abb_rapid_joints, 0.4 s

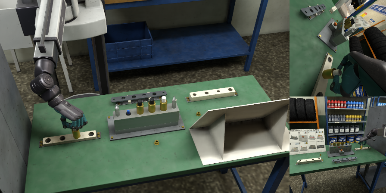R joints 8 76 65 40 -58 -102, 652 11 65, 29 -11 -95, 33 94 -1, 4, tips 18 30 104, 19 61 105, 6 36 87, -8 31 79, -18 32 71. Torso joints 715. Base. Camera 1531 130 1014, -72 14 -68, 21 98 -1
MoveAbsJ [8.5,75.8,64.6,39.7,-58.0,-101.7], vmax, fine, tool0;
g_MoveTo 3.6;
Set_thumb [17.6,30.3,104.2];
Set_index [18.8,61.4,104.9];
Set_middle [6.2,36.3,86.6];
Set_ring [-8.3,31.4,78.5];
Set_little [-18.3,32.3,70.7];
Set_torso [715.0];
Set_base [0.0,0.0,0.0];

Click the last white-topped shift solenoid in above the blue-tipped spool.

g_MoveTo 0.0;
Set_thumb [17.5,33.5,102.3];
Set_index [19.5,55.9,102.1];
Set_middle [6.2,34.9,83.6];
Set_ring [-8.3,30.4,75.0];
Set_little [-16.8,31.8,67.7];
